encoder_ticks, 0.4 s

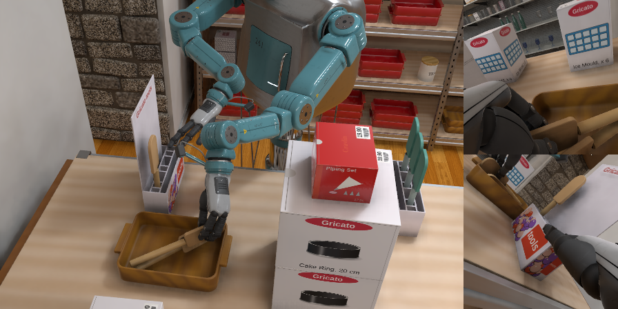R joints 81 -8 -98 82 -161 76 -94, 510 155 1155, 40 4 -91, 88 27 40, 30, tips 56 104 74, 27 145 96, 4 154 101. L joints 64 15 -3 46 -21 -73 73, 689 453 1186, 40 -2 -91, -25 -96 -9, 1, tips 16 -38 124, 21 -54 125, 6 -54 125. Torso joints 490. Camera 1095 1087 2041, -47 -61 -64, -80 61 0
2973,1960,936,2976,220,2908,976,30,56,104,74,27,145,96,4,154,101,2781,2214,2016,2575,1809,1219,2879,1,16,-38,124,21,-54,125,6,-54,125,490

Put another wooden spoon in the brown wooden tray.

2971,1959,938,2970,233,2906,971,14,56,104,74,26,140,100,4,145,109,2811,2199,2016,2497,1793,1238,2928,0,20,-76,102,19,-27,111,5,-41,118,489
